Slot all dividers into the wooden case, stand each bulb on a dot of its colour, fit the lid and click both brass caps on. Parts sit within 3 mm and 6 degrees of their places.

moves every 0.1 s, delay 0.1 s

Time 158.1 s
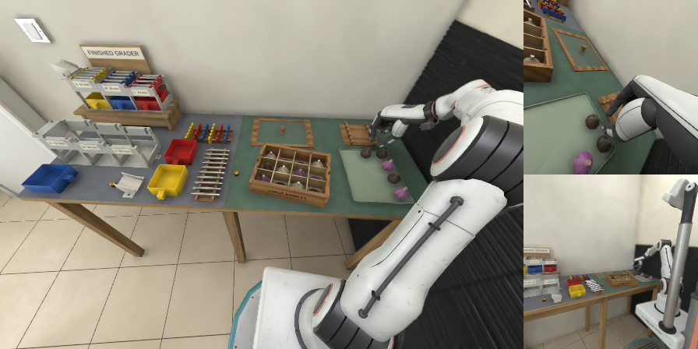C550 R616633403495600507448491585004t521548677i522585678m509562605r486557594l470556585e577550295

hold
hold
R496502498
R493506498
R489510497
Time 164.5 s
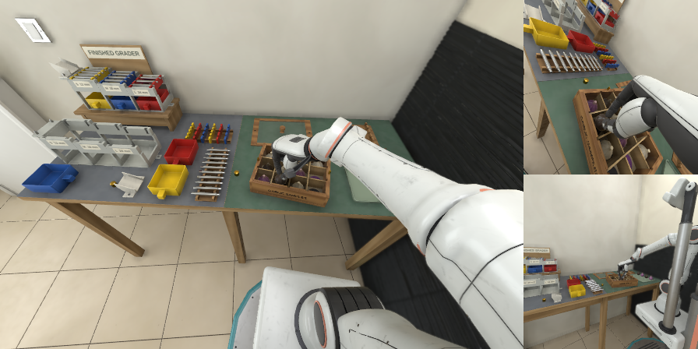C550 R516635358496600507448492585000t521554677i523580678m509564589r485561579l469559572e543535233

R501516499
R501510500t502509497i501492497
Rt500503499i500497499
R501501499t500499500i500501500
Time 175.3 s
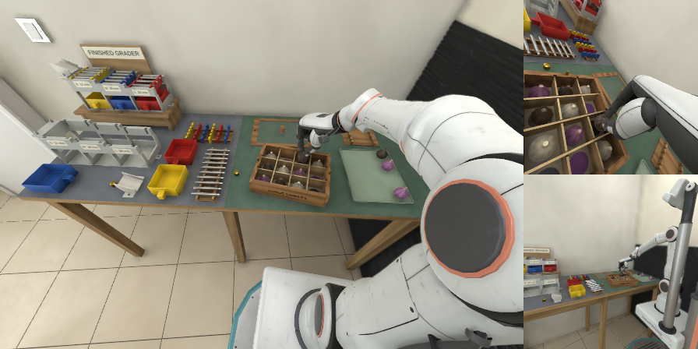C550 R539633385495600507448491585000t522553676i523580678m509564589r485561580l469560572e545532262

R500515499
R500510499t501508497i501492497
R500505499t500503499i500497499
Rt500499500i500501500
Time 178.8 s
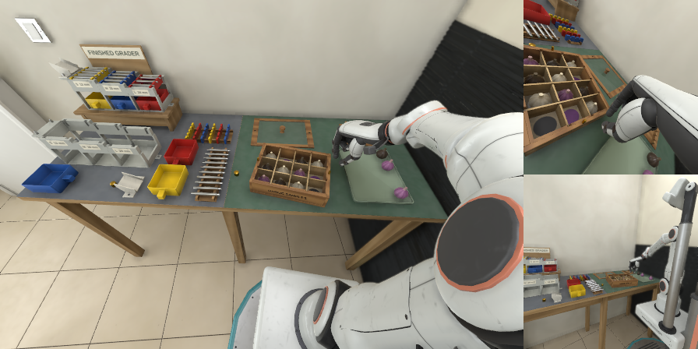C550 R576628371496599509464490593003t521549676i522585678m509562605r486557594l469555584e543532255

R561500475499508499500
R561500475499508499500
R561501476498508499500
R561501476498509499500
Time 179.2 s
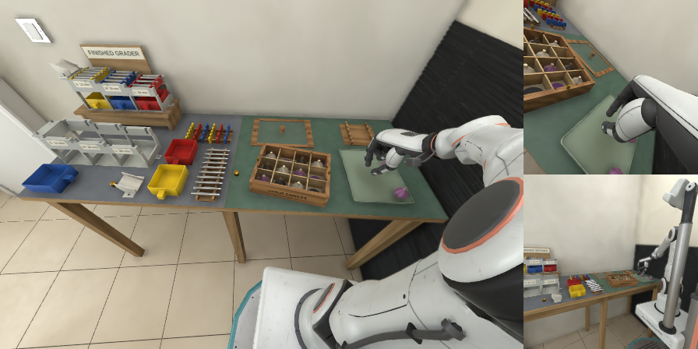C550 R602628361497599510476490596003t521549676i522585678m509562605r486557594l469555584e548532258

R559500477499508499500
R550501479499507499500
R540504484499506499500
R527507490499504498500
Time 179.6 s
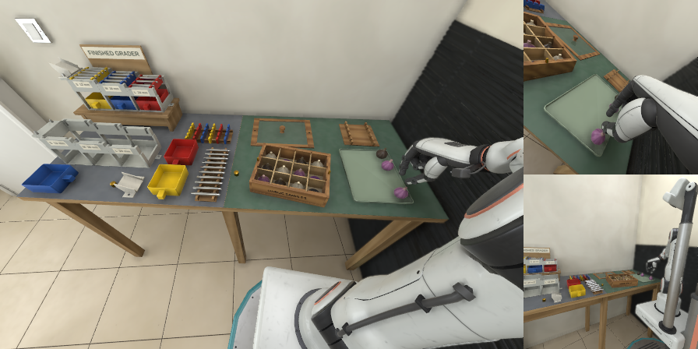C550 R626629352497600509487490599003t521549676i522585678m509562605r486557594l469555584e556533262

R513510495
R504509498
hold
hold
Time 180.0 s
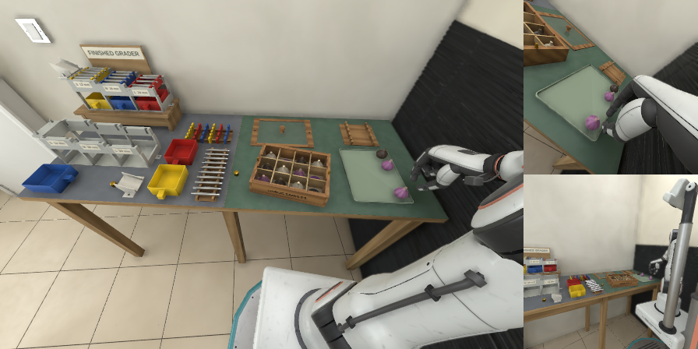C550 R631633350499600509489491599003t521549676i522585678m509562605r486557594l469555584e558534263

hold
R499500500500500500500
hold
R499500500
R499500500
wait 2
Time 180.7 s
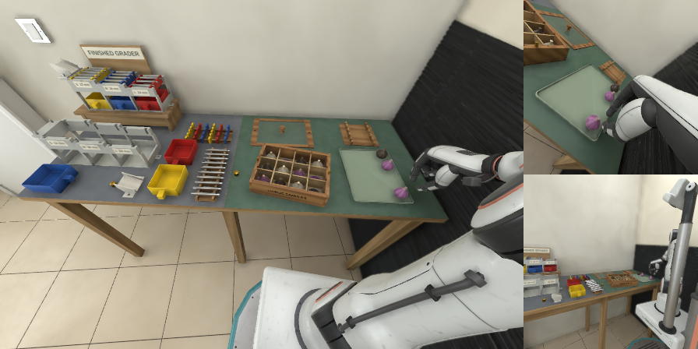C550 R631633350499600509489491599003t521549676i522585678m509562605r486557594l469555584e558534263

R497503501
R493507501
R490512502
R490513502
R493513501
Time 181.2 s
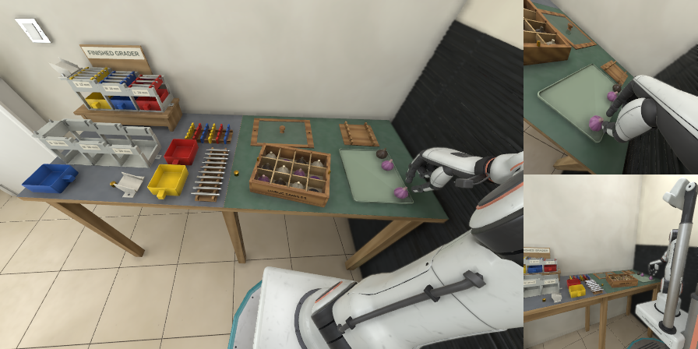C550 R628637351499600509489491599003t521549676i522585678m509562605r486557594l469555584e557534263

R498509500t500501500i500498500
R499507500t500503500i500496500
R499505500i500496500
Rt500503500i500495500
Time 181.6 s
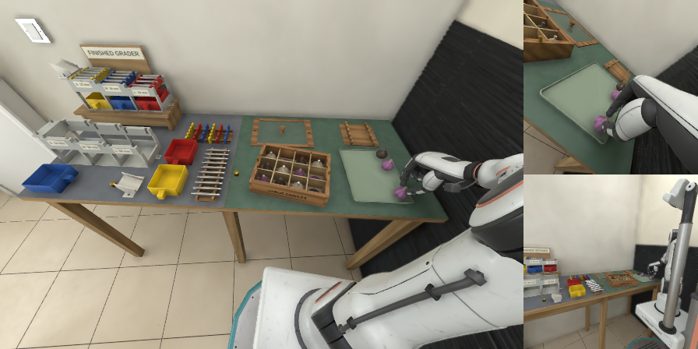C550 R627641351499600509489491599000t521550676i522582678m509562605r486557594l469555584e558534264

Rt500499500i500499500
Rt501504499i501495498m500500499r500500499l501500499
Rt501509497i501491496m500499495r500500496l501501496
Rt501512496i502489496
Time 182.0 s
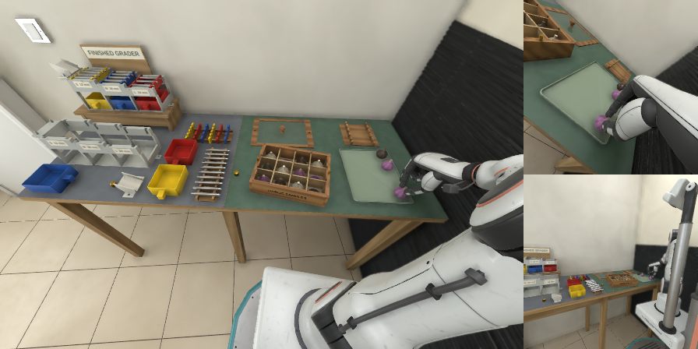C550 R627641351499600509489491599000t521551676i523580678m509562605r486557593l470556584e558534264

Rm500500495r500500496l501501496
Rt501511497m500500495r500500496l501501497
Rr500500496l501501497
R500499499m500500496r500501496l500501497
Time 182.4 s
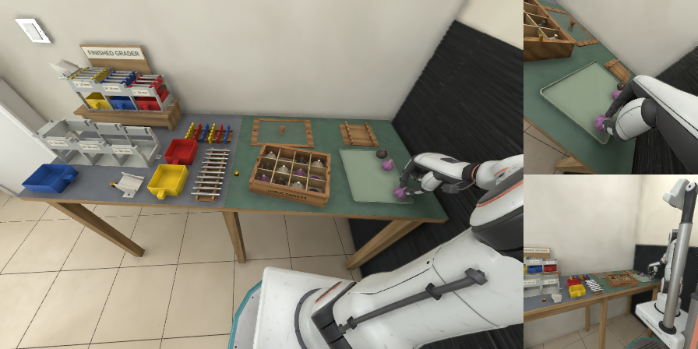C550 R627641351499600509489491599000t521552676i523579677m509562598r486557588l470557579e558534264

Rm500500496r500501496l500501497
hold
R500499500m500500496r500501496l500501497
Rm500500496l500501497
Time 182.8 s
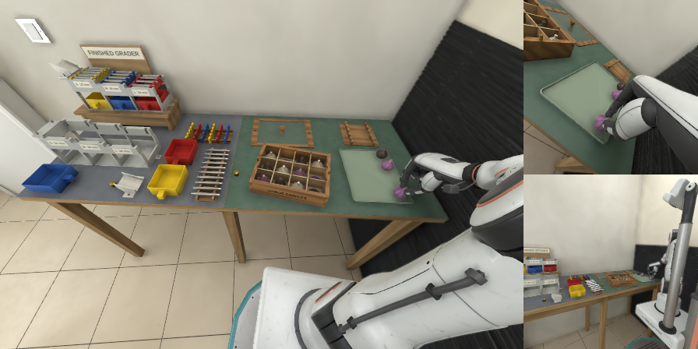C550 R627641351499600509489491599000t521552676i523579678m509562594r486558583l470558575e558534264

hold
R500496499m500501497r499502498
R500489499
R498477500
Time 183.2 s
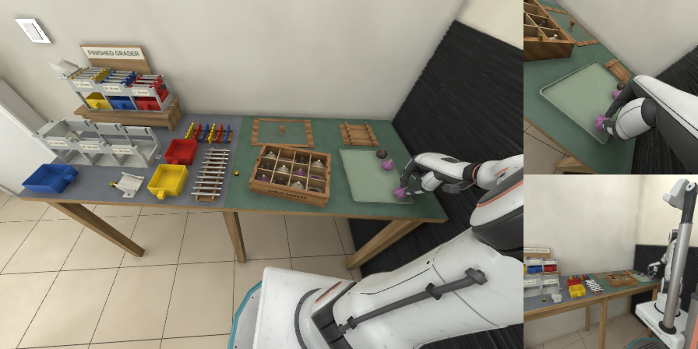C550 R627640351499600509489491599000t521552676i523579678m509563590r486560580l469559572e558534263

R495463501
R486457505500499500500
R473461510500497500500
R457474516500494500500
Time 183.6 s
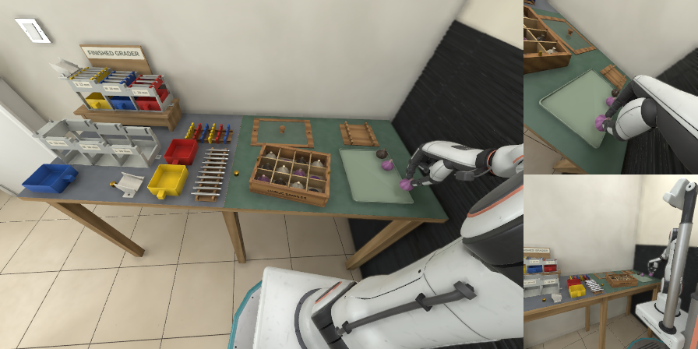C550 R623625353499600509488491599000t521552676i523579678m509563589r486560580l469559572e550532259

R444487521500493500500
R438497524500492500500
R436499525500492501500
R435499525500492501500
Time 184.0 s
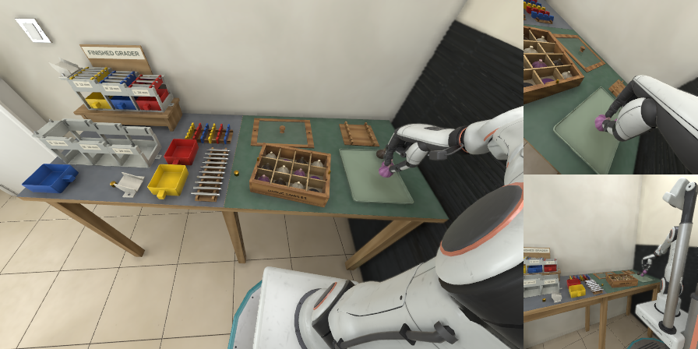C550 R599620362499600508478492597000t521552676i523579678m509563589r486560580l469559572e542532253

R434500524501492501500
R435500524501492501500
R435500525501492502500
R434500525501492502500
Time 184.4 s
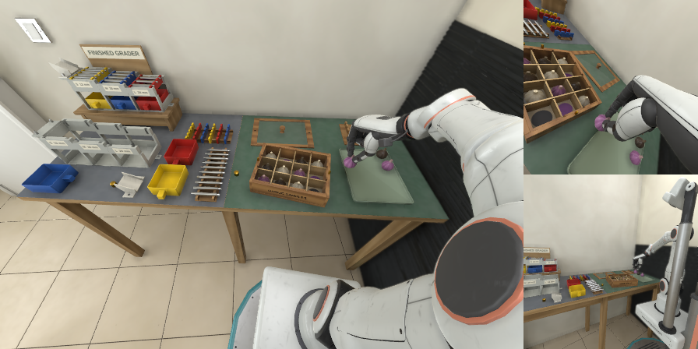C550 R571620372498600507466493594000t521552676i523579678m509563589r486560580l469559572e541532250

R436500524501492501500
R436499524502492501500t502511497m500501500r500501499
R437499525502492502500
R442500522501493502500
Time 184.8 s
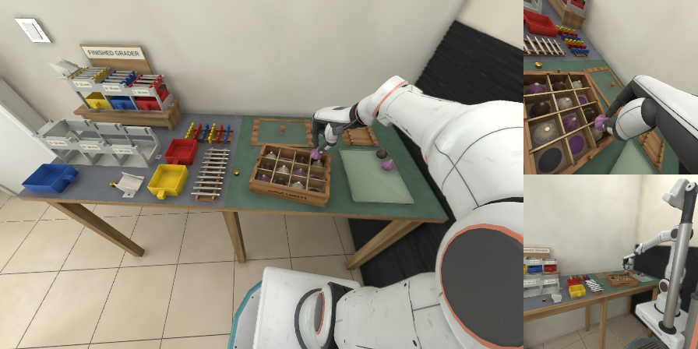C550 R543620382498600507455493589000t521552676i523579678m509564589r486561580l469559572e543532254

R454501517501494502500
R469504512502496502500
R484508506
R494509502501499501500
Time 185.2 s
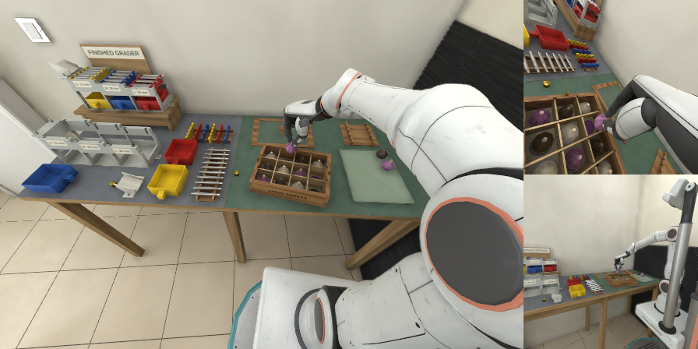C550 R525621389496600507449492586000t521552676i523579678m509564589r486561579l469559572e543532260

hold
hold
hold
hold
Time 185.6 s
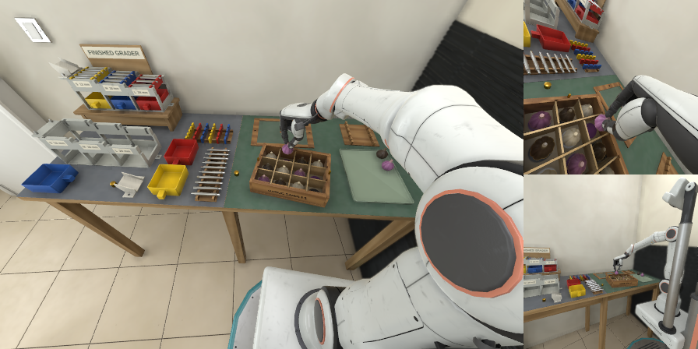C550 R524623389496600507448492585000t521552676i523579678m509564589r486561579l469559572e543532260

hold
hold
R500504499
R500511499
R500520499
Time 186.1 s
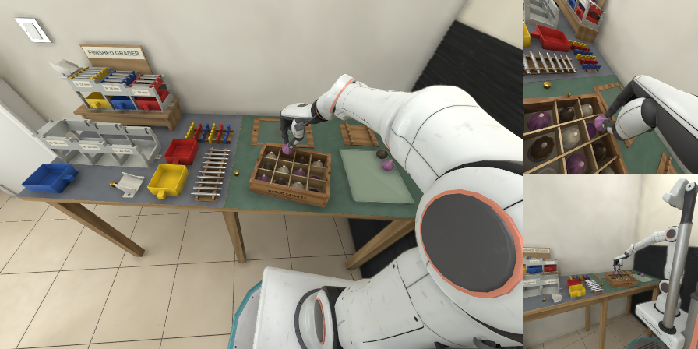C550 R524625389496600507448491585000t521552676i523579678m509564589r486561579l469559572e543532261

R500527499
R500528499
R501522499
R501516499
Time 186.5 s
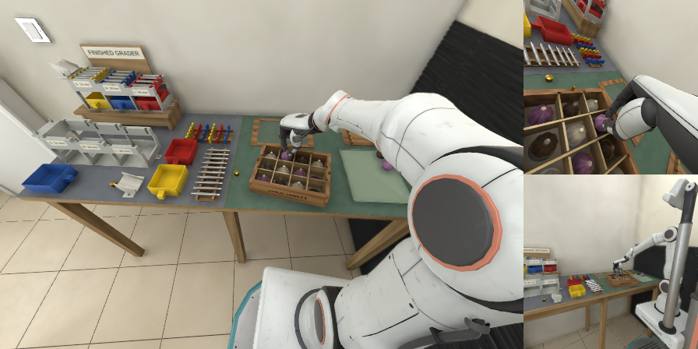C550 R524636389496600507448492585000t521552676i523579678m509564589r486561579l469559572e544533265

R500511499t502508498i501493498
R500505499t500503499i500498499
Rt500499500i500501500
Rt500498500i500501500
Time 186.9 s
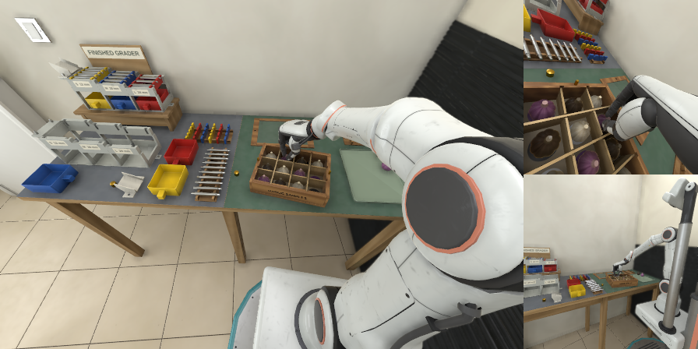C550 R524640389496600507448491585000t521552676i523580678m509564589r486561579l469559572e544533266

Rt500498500i500501500
Rt500498500i500501500
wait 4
R501492499
R501484499r501500500l499500500
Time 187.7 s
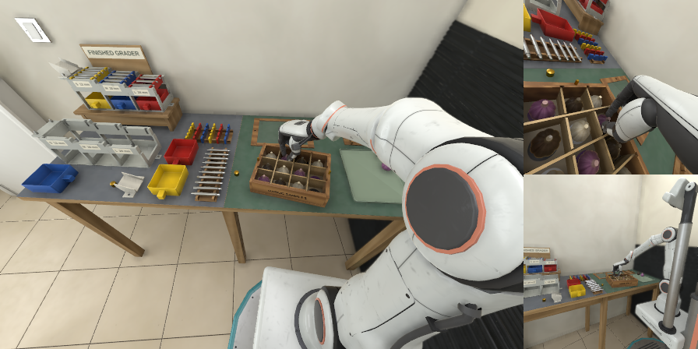C550 R524640389496600507448491585003t521549676i523582678m509564589r486561579l469559572e544533266

R503475499i499501500m500500503r501499502l500499502
R507472499500501500500i499502500m500497506r500498506l500498505
R520480498500502500500t500499500i499502500m500498511r499498505l502496506
R535491497500503500500m500499505r499498509l501498507
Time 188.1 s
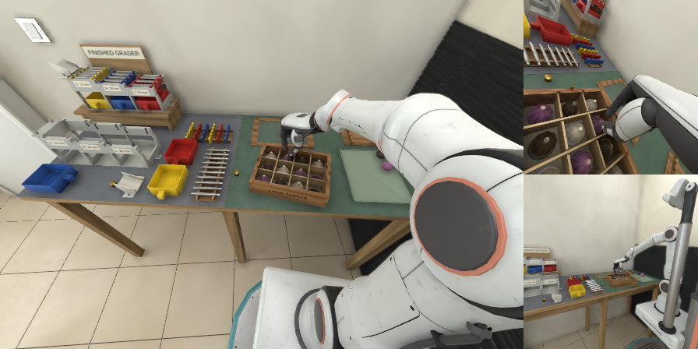C550 R526630389496600508449491586002t521549676i522584678m509562594r486559583l469557576e544532261

R552498497499505500500i500501500m500500503l501500505
R563500496499506500500m500500503r500499506l500501504
R568500496500506500500r500500503
R570500496500506500500m500500503r500500503l501500502
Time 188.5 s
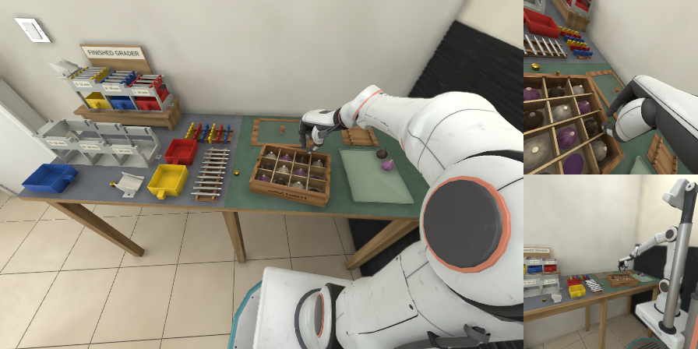C550 R549629388496600508456491589004t521548676i522585678m509562600r486557592l469556582e546532263

R570500495499506499500m499500503
R571501495499507499500m499500503l501499501
R569500496499507499500m500500503l500499501
R570500496499507499500
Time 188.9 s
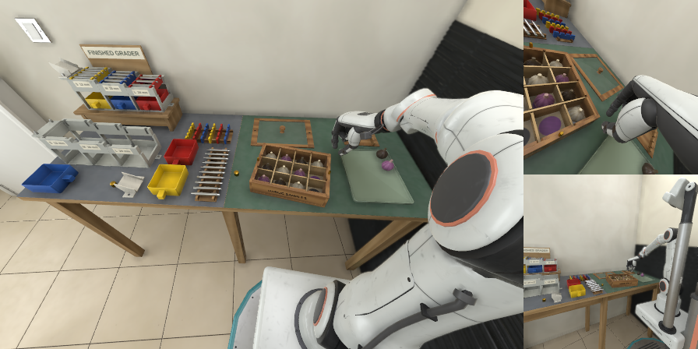C550 R579629387496600509465490593004t521548676i523585678m509562604r486557594l470556584e552534268

R571500496500506499500
R568501496500506499500
R568500496499507498500
R565500496499507498500
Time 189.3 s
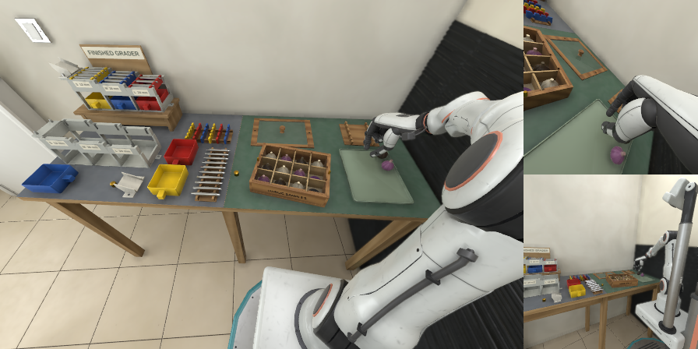C550 R610629385496600509473491596004t521548676i522585678m509562605r486557594l469555585e563537276

R554501496500505499500
R541504497500504499500
R524508499
R510511500
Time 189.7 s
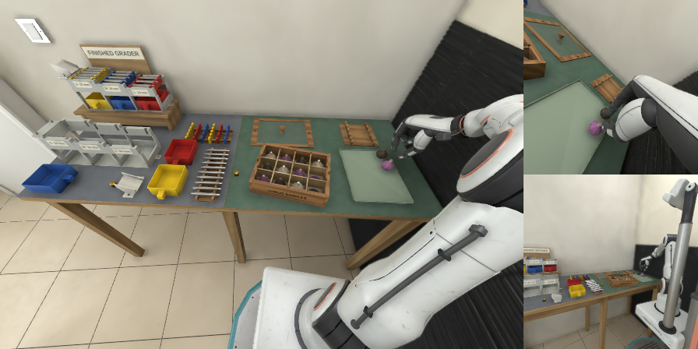C550 R631630384497600508480491598004t521548676i522585678m509562605r486557594l469555585e572542281

R501508500
hold
hold
hold
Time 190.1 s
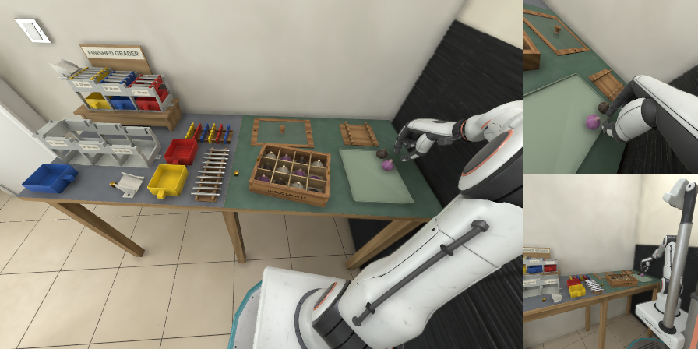C550 R633633384498600508480492598004t521548676i522585678m509562605r486557594l469555585e573542281

hold
R497502500501501500500
R493505500
R490510500
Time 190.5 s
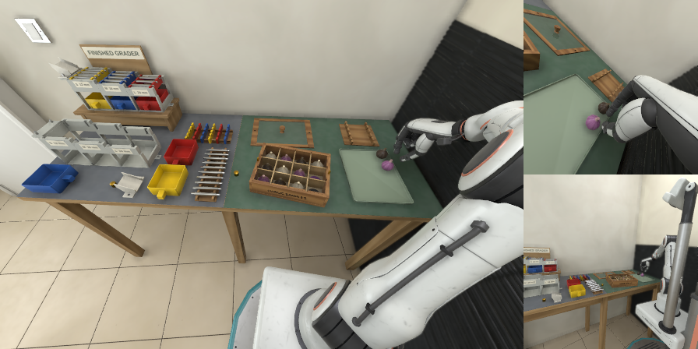C550 R632634385498600509481491598004t521548676i522585678m509562605r486557594l469555585e572541281

R489512500
R492512500
R496509500t500501500i500498500
R499507499t500503500i500496500
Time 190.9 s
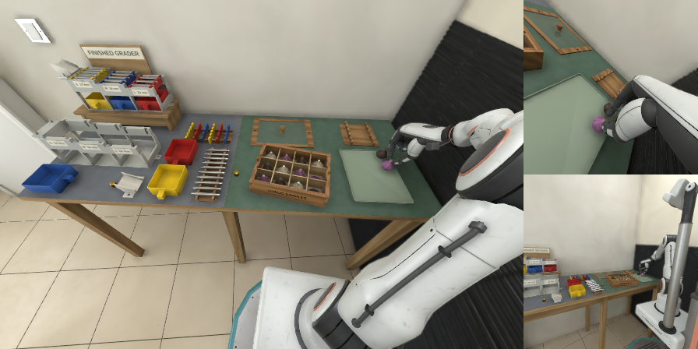C550 R628639385498600509481491598004t521548676i522585678m509562605r486557594l469555585e571541281

R499504499i500496500
Rt500503500i500495500
Rt500503500i500495500
Rt500499500i500499500
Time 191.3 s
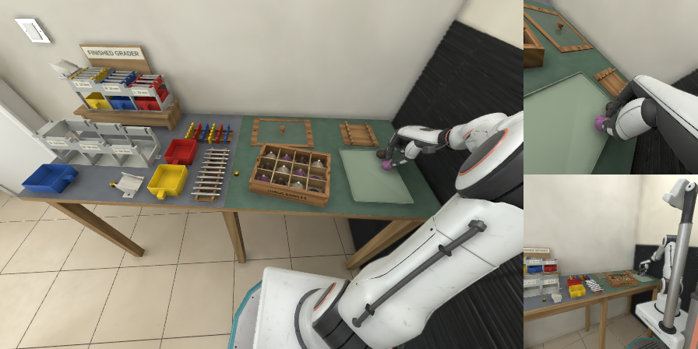C550 R628641385498600509481491598000t521551676i523581678m509562605r486557594l469555585e572542281

R500500499t501504499i501495498m500500499r500500498l501500499
Rt501509497i501491496m500500495r500500496l501501496
Rt501512496i502489496r500500496
R499498499m500500495r500500496l501501496
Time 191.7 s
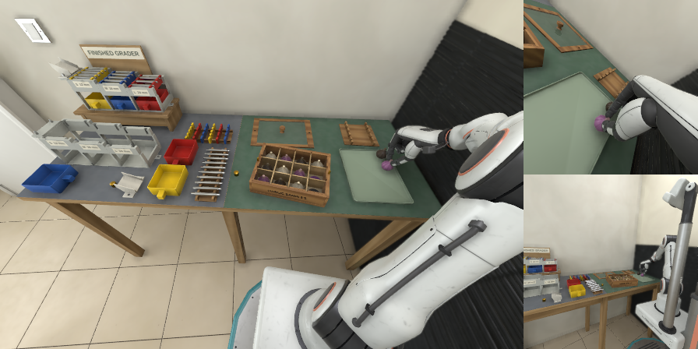C550 R628641385498600509481491598000t521552676i523579678m509562602r486557591l470556582e572542281

R499492500t502511497m500500496r500500496l501501497
R499484500m500500496r500500496l501501497
R497470498m500500496r500501496l500501497
R492459497500499499500m500500496r500501496l500501497
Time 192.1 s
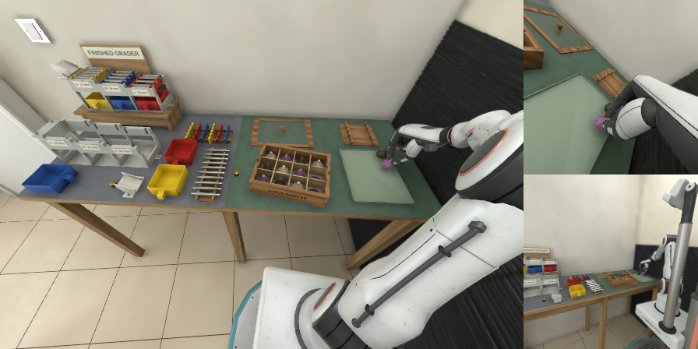C550 R628637385498600509481491598000t521552676i523579678m509562597r486557586l470557578e570540280

R478458494500497499500m500500496r500501496l500501497
R463467491500495500500m500500496r500501496l500501497
R449481488500493501500
R439493486499492501500m500501497r499502498l500501498
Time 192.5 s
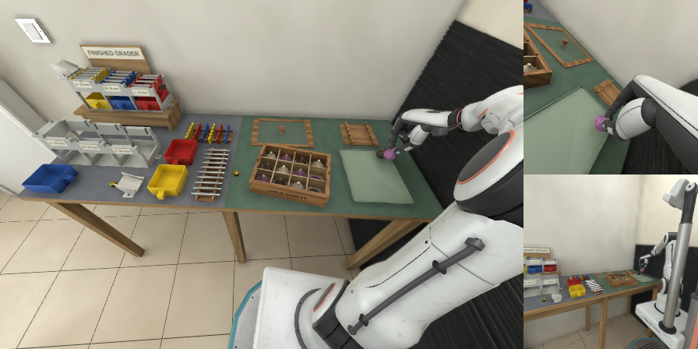C550 R617621382499600510476490597000t521552676i523579678m509562592r486559582l469559574e559535271

R433499484499491500500
R433499484499491501500
R432500483499491502500m500501499r500502499
R433500484499491501500
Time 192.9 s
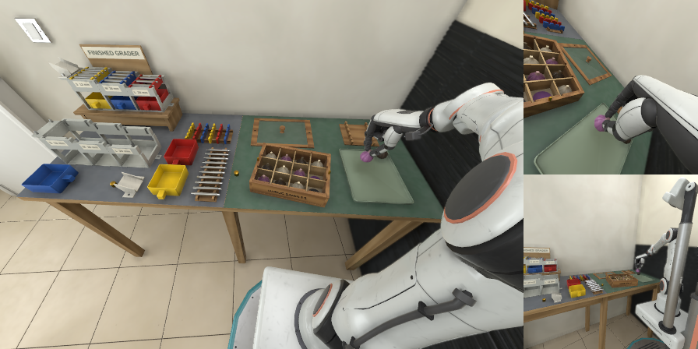C550 R588620375498600509464491593000t521552676i523579678m509563590r486560580l469560572e546532259

R435500484500491501500
R436500485500491502500
R446501487499492502500
R458502490499494501500
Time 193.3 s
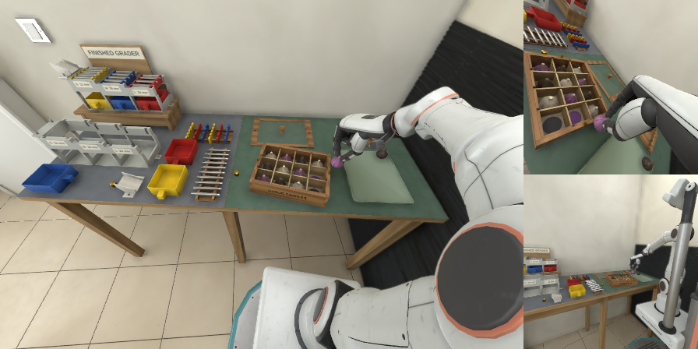C550 R561620369497600508452491588000t521552676i523579678m510564589r486561580l469560572e539532246

R475506494
R488510497500498502500
hold
R500503499t503511497
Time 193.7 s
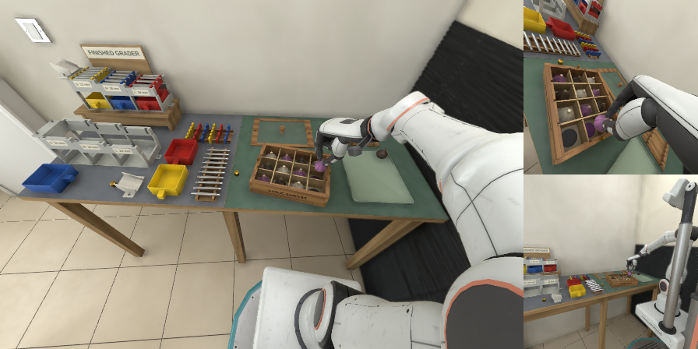C550 R551623366496600508448492585000t521552676i523579678m510564589r486561580l469560572e539533244

hold
hold
hold
R500504500
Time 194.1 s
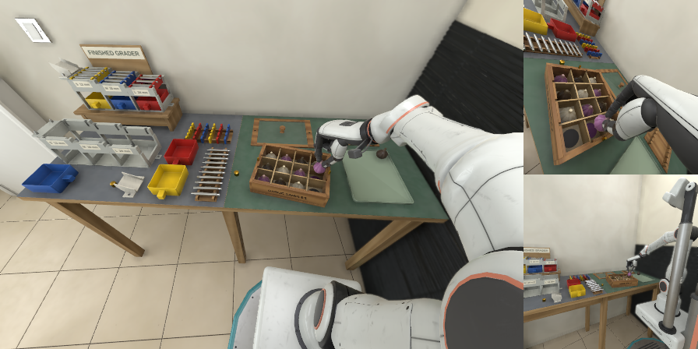C550 R551624366495600508448491585000t521552676i523579678m510564589r486561580l469560572e539533244

R500510500
R499520500
R499527500
R499528500
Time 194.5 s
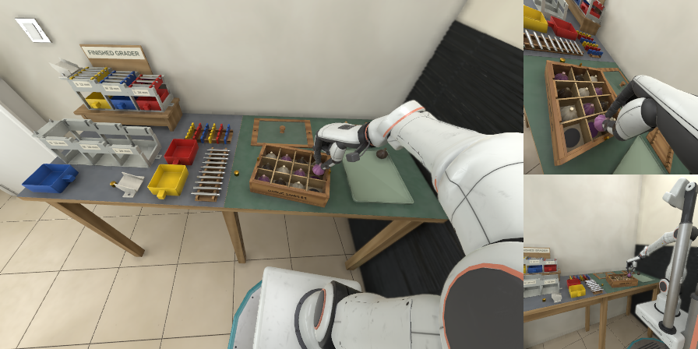C550 R551630366495600507448491585000t521552676i523579678m510564589r486561580l469560572e540532247

R500522500
R501516499
R501510499t503509498i501493498
R500504499t501503499i500498499
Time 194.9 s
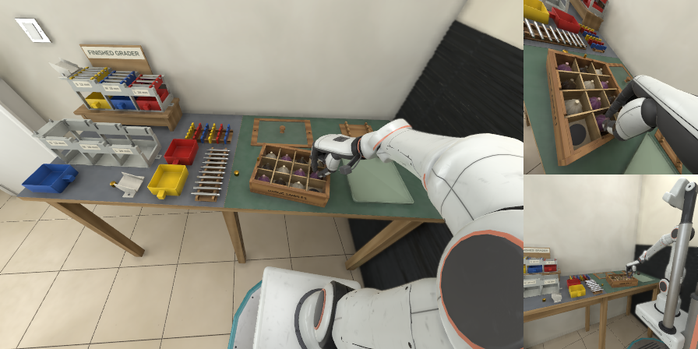C550 R551639366495600507449491585000t521552676i523579678m510564589r486561580l469560572e541532251

Rt500499500i500501500
Rt500498500
Rt500498500i500501500
Rt500498500i500502500
